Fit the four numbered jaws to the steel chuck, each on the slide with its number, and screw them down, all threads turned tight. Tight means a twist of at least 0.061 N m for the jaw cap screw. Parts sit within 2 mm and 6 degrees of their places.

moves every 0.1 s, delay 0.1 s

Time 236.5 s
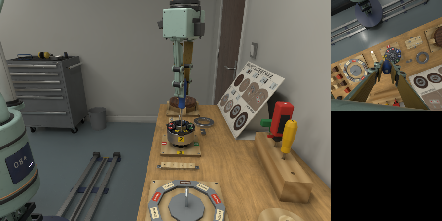C522 R513549417500600500554500584025e417397418

hold
R500501500500517500500
R500501500500534500500
R501501500500540500500
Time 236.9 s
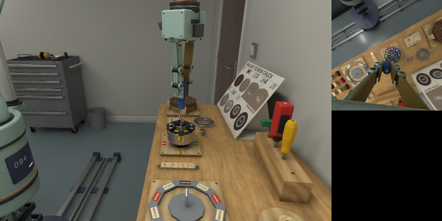C522 R513550417500600500568500573025e417397418

R501501500500540500500
R501501500500541500500
R500501500500541499500
R500501500500540499500
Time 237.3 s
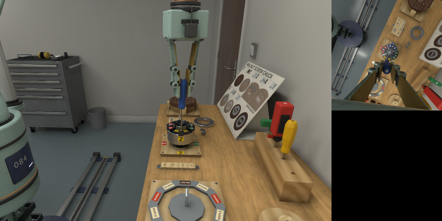C522 R513550417500600500599500513025e417397418

R500501500500540500500
R501501500500541500500
R501501500500541500500
R500501500500540500500
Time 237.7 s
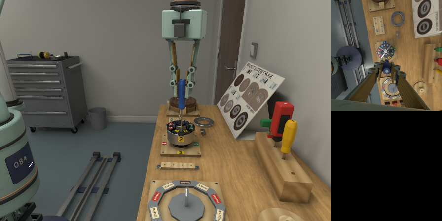C522 R513550417500600500588500453025e417397418

R500501500500540500500
R500501500500540499500
R500501499500540500500
R501501499500541500500
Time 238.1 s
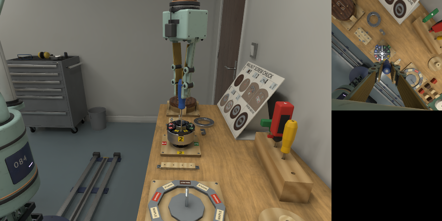C522 R513550417500600500545500411025e417397418

R501501499500541500500
R499501500499540499500
R500501500499540500500
R500501500500540500500
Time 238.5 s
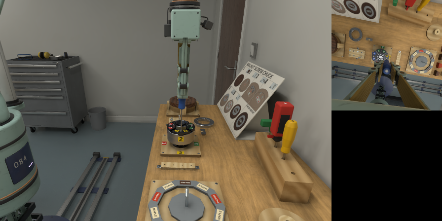C522 R513550417500600500485500401025e417397418

R500501499500541500500
R499501499500541500500
R500501500500541500500
R501501500500540501500
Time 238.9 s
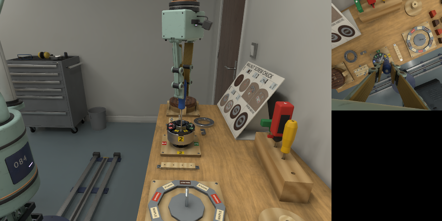C522 R513550417500600500430500429025e416397418

R500501500500540500500
R500501500500540500500
R499501500500540500500
R500501500500540500500
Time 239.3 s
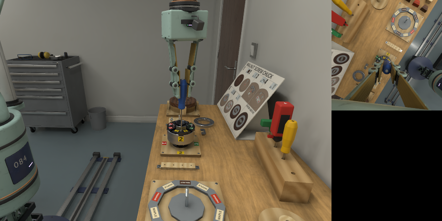C522 R513550417500600500403500474025e417397418

R500501500500541500500
R500501500500541500500
R501501500500540501500
R500501500500540500500
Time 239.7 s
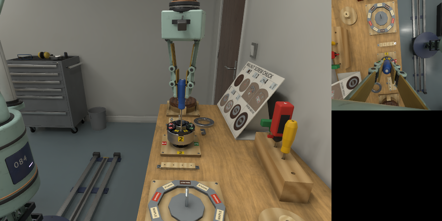C522 R513550417500600500409500542025e417397418

R500501501500540500500
R500501501500541500500
R500501500500540500500
R500501500500535500500
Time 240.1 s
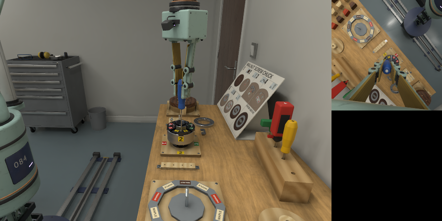C522 R513550417500600500451500587025e417397418

R500501500500528500500
R501501500500521500500
R501501500500514500500
R500501500500507500500
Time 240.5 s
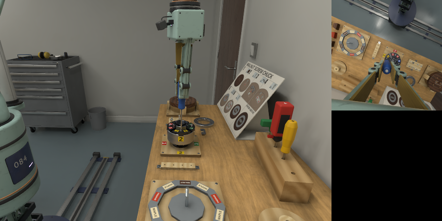C522 R513550417500600500482500598025e417397418

hold
hold
hold
R500497500500482500500
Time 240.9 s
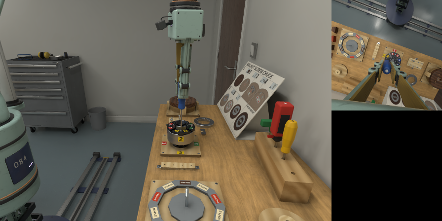C522 R513550417500600500484500599025e417397418

R500494500500465500500
R500494500500459500500
R500498500500460500500
R500500499500460500500
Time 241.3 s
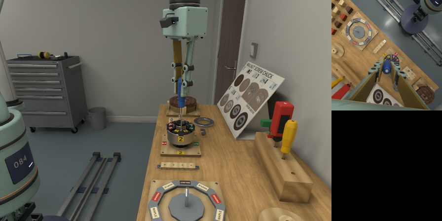C522 R513548417500600500439500580025e416397418

R500500499500460500500
R500499500500460500500
R500500500500460500500
R500500500500460500500
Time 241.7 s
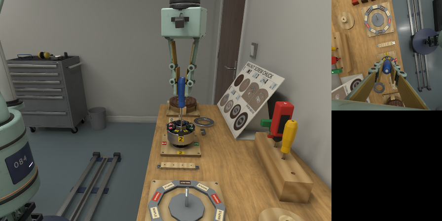C522 R513548417500600500403500523025e416397418

R500500500500460500500
R500499500500459500500
R500499500500459500500
R501500500500460500500
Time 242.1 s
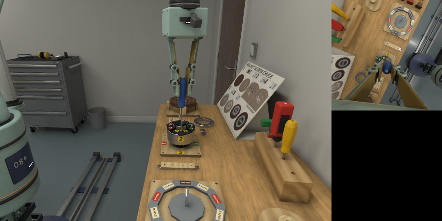C522 R513548417500600500405500469025e416397418

R501500500500460500500
R500500500500460500500
R500500500500460500500
R500500500500460500500
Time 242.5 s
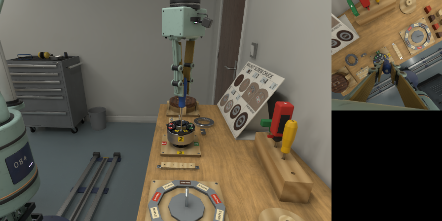C522 R513548417500600500440500420025e416397418

R500500500500460500500
R500500501500459500500
R500500501499459500500
R500500500499460500500
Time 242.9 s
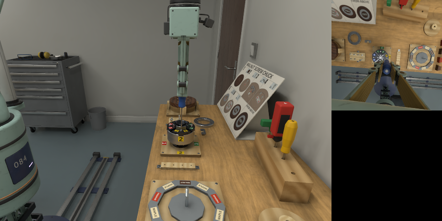C522 R513548417500600500505500400025e416397418

R500499500500460500500
R500499500500460500500
R500500500500460500500
R500500500500459500500
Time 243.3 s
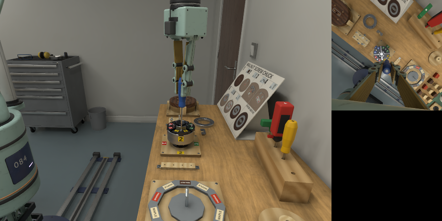C522 R513548417500600500555500417025e416397418

R500500500500459500500
R500500501500460500500
R500500501500460500500
R500500500500460500500
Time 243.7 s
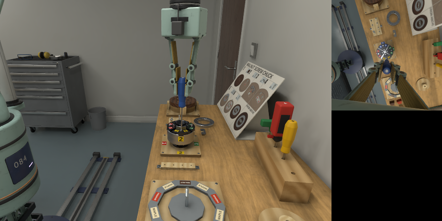C522 R513548417500600500596500472025e416397418

R499499500500460500500
R499499500500460500500
R499500500500460500500
R500500500500459500500
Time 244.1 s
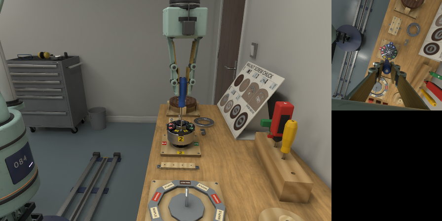C522 R513548417500600500595500532025e416397418

R500500500500459500500
R500501500500460500500
R500502500500463500500
R500503500500477500500
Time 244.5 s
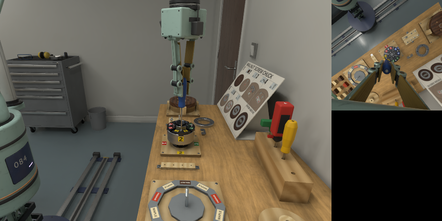C522 R513549417500600500565500576025e416397418

R500504500500492500500
R500503500500499500500
R500501500
hold
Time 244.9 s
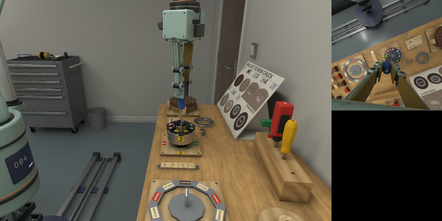C522 R513550417500600500554500584025e417397418

hold
R500501500500517500500
R501501500500534500500
R501501500500540500500
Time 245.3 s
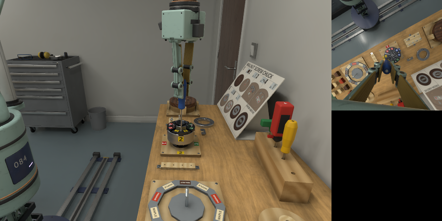C522 R513550417500600500573500568025e417397418

R501501500500540500500
R500501500500541499500
R500501500500541499500
R500501500500540500500
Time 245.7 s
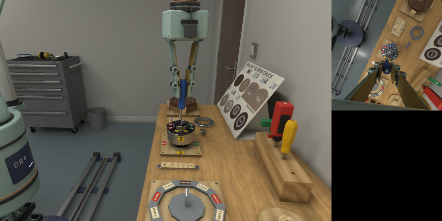C522 R513550417500600500599500512025e416397418

R501501500500540500500
R501501500500540500500
R500501500500540500500
R500501500500540500500
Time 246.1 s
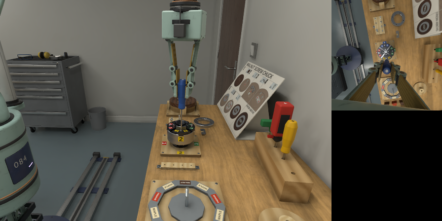C522 R513550417500600500592500460025e417397418

R500501499500541500500
R500501499500541500500
R500501500500541500500
R500501500500540500500
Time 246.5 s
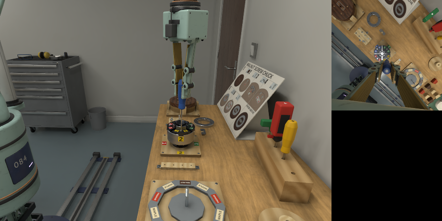C522 R513550417500600500551501414025e417397418

R500501500500540500500
R501501499500540500500
R500501500500541500500
R500501500500541500500
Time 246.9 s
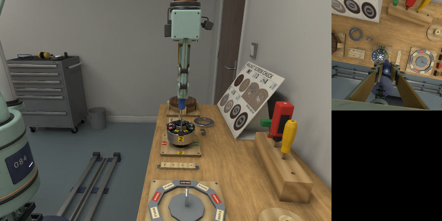C522 R513550417500600500485500401025e417397418

R500501500500540500500
R500501500500540500500
R500501500500540500500
R500501500500541500500
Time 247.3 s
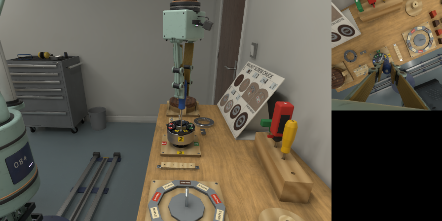C522 R513550417500600500436500423025e417397418

R500501499500541500500
R500501500500541500500
R500501500500541500500
R500501500500540500500
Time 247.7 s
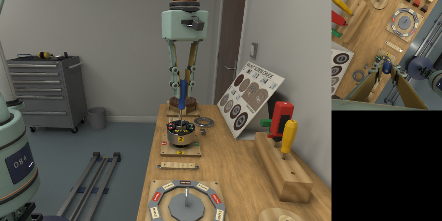C522 R513550417500600500402500482025e417397418

R500501500500540500500
R499501500500541500500
R500501500500540500500
R500501500500540500500
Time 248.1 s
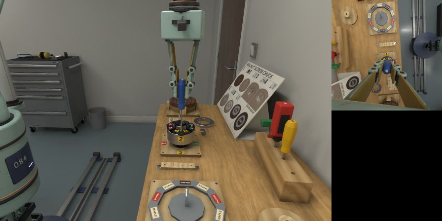C522 R513550417500600500406500535025e416397418

R500501500500541500500
R500501500500541500500
R501501500500539500500
R501501500500535500500
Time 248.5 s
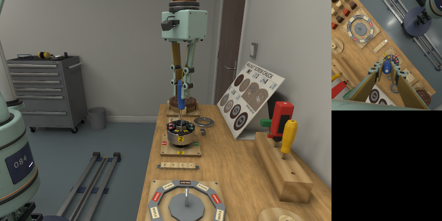C522 R513550417500600500450500587025e416397418

R500501500500529500500
R500501500500521500500
R500501500500514500500
R501501500500508500500
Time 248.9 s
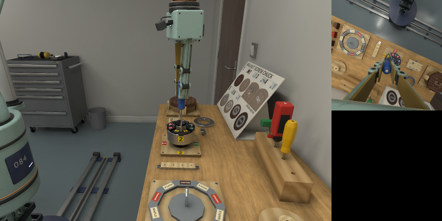C522 R513550417500600500481500598025e416397418

hold
R500501500
hold
R500501500500499500500
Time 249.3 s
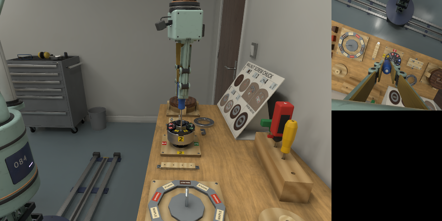C522 R513550417500600500484500599025e416397418

R500501500500493500500
R500500500500486500500
R500498500500478500500
R501494500500473500500
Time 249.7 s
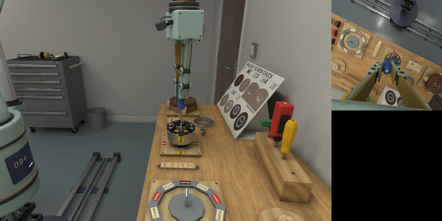C522 R513550417500600500470500595025e416397418

R501489501500476500500
R501486501500480500500
R501491502500475500500
R502496502500467501500
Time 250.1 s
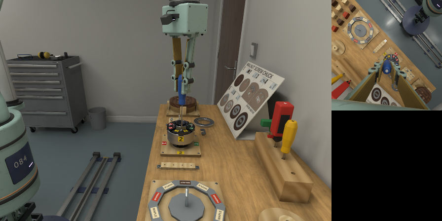C522 R513545417500600500433500574025e414396418

R503499502500463501500
R503499502500463500500
R503498502500463499500
R502498502500463499500
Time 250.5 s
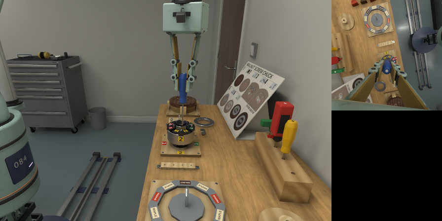C522 R514545418500600500406500534025e415396418

R502498502500463500500
R502499502500463500500
R503499503500463500500
R502499503500463500500
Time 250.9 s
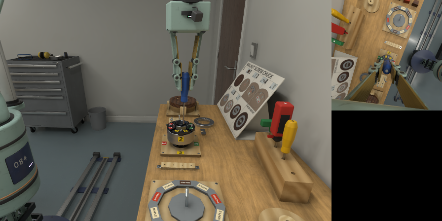C522 R515544419500600500403500478025e415396419

R502498502500463500500
R503498502500462500500
R503498503500462500500
R503499503500463500500
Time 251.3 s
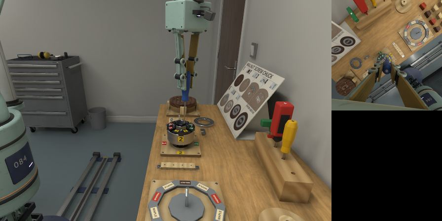C522 R517543420500600500436500424025e416397419

R503499502500463500500
R503499502500463500500
R502499502500463500500
R502499503500462500500
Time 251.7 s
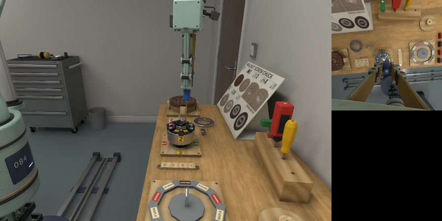C522 R518543421500600500487500401025e417397420

R502499503500462499500
R502499502500463500500
R502499502500463500500
R503500502500465500500
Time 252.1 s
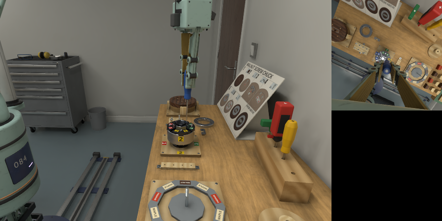C522 R519543422500600500542500409025e417398420

R502500502500478500500
hold
R500500500
hold
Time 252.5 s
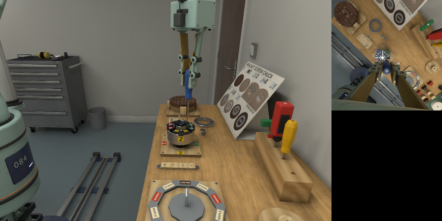C522 R519543423500600500559500419025e418398420

R500500500500497500500
R501500501500484500500
R502501502500470500500
R502501502500464500500
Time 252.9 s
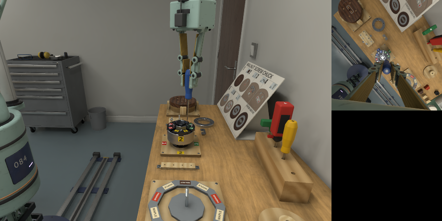C522 R520543423500600500577500436025e418398421

R503501502500463500500
R503500502500463500500
R503501502500462500500
R502501502500462499500
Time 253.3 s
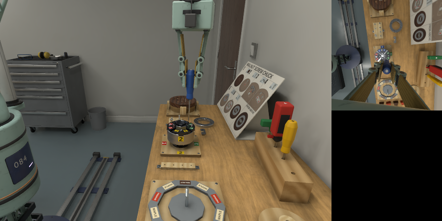C522 R521543424499600500599500487025e419399421

R502501503500463499500
R502500503500463500500
R503500502500463500500
R503501502500463500500
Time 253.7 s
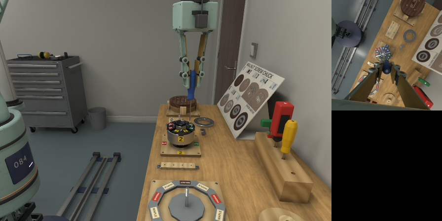C522 R522544425500600500590500543025e420399422

R502501503500463500500
R503501503500463500500
R503500502500462500500
R503500502500462500500
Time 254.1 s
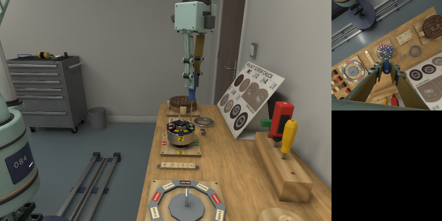C522 R523544426500600500553500585025e421400422

R502502503500465500500
R502505502500474500500
R501507501500484500500
R500505500501493500500
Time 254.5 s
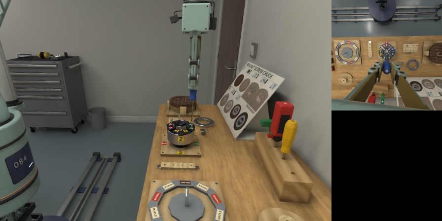C522 R524545427500600500517500599025e422401423

hold
R500500500500500499500
hold
hold
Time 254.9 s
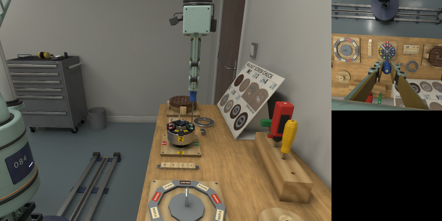C522 R524547427501600500513500599025e422401423

R500499500
hold
hold
R500500500500499501500
hold
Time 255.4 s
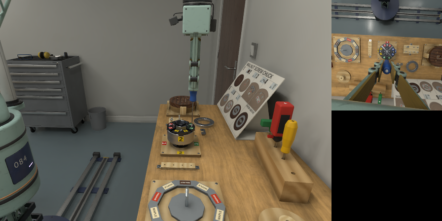C522 R524546427500600500513500599025e423401423

R500500500500500500500
hold
hold
R500501500
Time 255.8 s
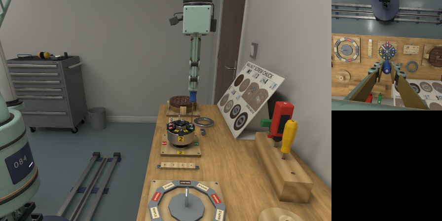C522 R524546427500600500513500599025e422401423

R500502500
R500503500
R500503500
R500503500
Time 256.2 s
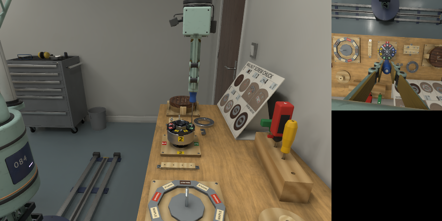C522 R524547427500600500513500599025e423401423

R501503500
R501502500
R500502500
hold
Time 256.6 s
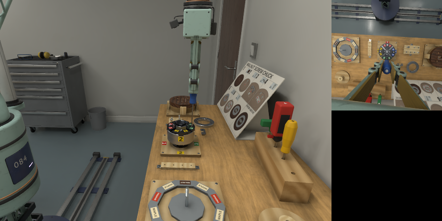C522 R524549427500600500513500599025e424402423

hold
hold
R500501500500517500500
R500501500500535500500
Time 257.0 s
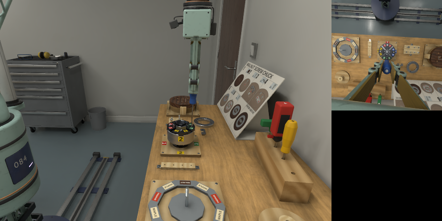C522 R524549427500600500523500597025e424402423

R501501500500541500500
R501501500500541500500
R501501500500541500500
R500501500500541499500
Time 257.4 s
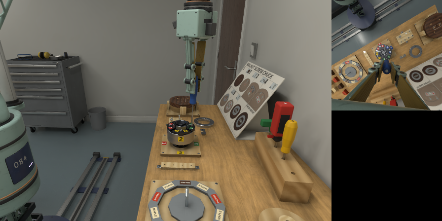C522 R524549427500600500570500571025e424402423

R500501500500541499500
R501501500500541500500
R501501500500541500500
R501501500500541500500
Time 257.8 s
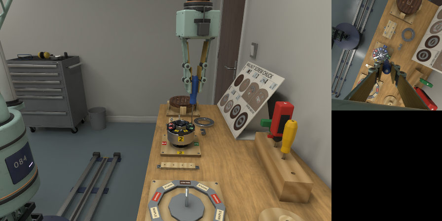C522 R524549427499600500600501509025e424402423

R500501500500541499500
R501501500500541500500
R501501500500541500500
R500501500500541499500
